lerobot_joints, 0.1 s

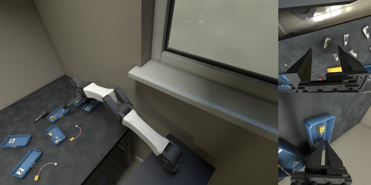R joints 6 74 33 31 110 91, 749 -243 830, 65 -27 -71, 74 5 67, 7. L joints -8 -3 118 64 89 -7, 271 333 929, 2 -1 -100, -2 100 -1, 75. Camera 12 -58 1510, 51 -51 -70, -71 -71 0
{"right_j1.pos": 6.0, "right_j2.pos": 74.2, "right_j3.pos": 33.1, "right_j4.pos": 31.3, "right_j5.pos": 109.7, "right_j6.pos": 91.5, "right_grip.pos": 9, "left_j1.pos": -7.9, "left_j2.pos": -3.1, "left_j3.pos": 118.1, "left_j4.pos": 64.0, "left_j5.pos": 89.4, "left_j6.pos": -6.9, "left_grip.pos": 100}

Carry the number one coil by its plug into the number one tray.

{"right_j1.pos": 6.0, "right_j2.pos": 74.2, "right_j3.pos": 33.4, "right_j4.pos": 31.3, "right_j5.pos": 109.7, "right_j6.pos": 91.5, "right_grip.pos": 3, "left_j1.pos": -7.9, "left_j2.pos": -3.1, "left_j3.pos": 118.1, "left_j4.pos": 64.0, "left_j5.pos": 89.4, "left_j6.pos": -6.9, "left_grip.pos": 100}
